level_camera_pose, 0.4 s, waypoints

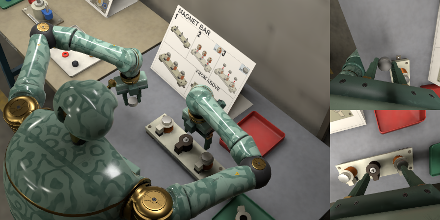R 106 1313 905, 1 100 0, 65 -1 -76, 88. L -124 1306 1066, 0 100 0, 96 0 29, 37. Base. Camera 1448, 0 79 62, 100 0 0
R526828476501600500565499424088 L469826516500600500596500529037 B500500500

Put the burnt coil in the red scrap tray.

R518839484501600500565500424088 L467826518499600500596501529020
